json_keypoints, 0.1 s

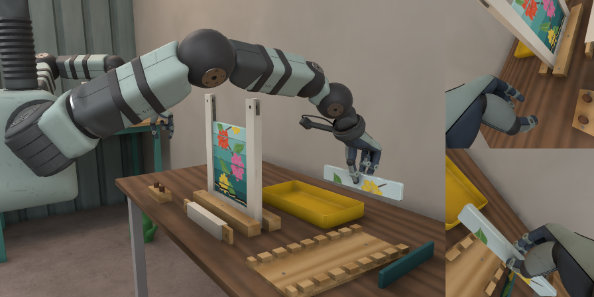R 676 -343 173, 0 -1 -100, 100 0 0, 6, tips 12 28 104, 20 46 106, 5 47 105, -9 35 47. L 463 294 198, -1 0 -100, -87 50 1, 18, tips 13 -18 104, 13 -61 105, 5 -36 62, -8 -34 55. Base. Camera 21 -910 422, 47 86 -21, 87 -49 -3
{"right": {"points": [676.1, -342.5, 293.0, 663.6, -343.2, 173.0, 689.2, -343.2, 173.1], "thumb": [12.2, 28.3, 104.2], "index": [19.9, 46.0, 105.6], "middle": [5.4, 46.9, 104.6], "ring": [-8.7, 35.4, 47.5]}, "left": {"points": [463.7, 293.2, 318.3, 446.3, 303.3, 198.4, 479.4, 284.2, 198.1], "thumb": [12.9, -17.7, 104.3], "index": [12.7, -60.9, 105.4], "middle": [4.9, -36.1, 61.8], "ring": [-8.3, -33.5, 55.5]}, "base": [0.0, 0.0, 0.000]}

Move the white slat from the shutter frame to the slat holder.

{"right": {"points": [683.9, -348.8, 241.8, 674.6, -349.5, 121.7, 694.6, -349.6, 121.8], "thumb": [13.5, 39.0, 100.6], "index": [18.4, 39.5, 103.2], "middle": [5.0, 43.1, 102.7], "ring": [-8.7, 35.0, 48.2]}, "left": {"points": [463.6, 293.0, 317.9, 446.0, 303.2, 198.1, 479.2, 284.0, 197.8], "thumb": [12.9, -17.4, 104.5], "index": [13.1, -60.4, 105.9], "middle": [4.8, -36.4, 61.2], "ring": [-8.2, -33.5, 55.0]}, "base": [-0.1, 0.0, 0.000]}
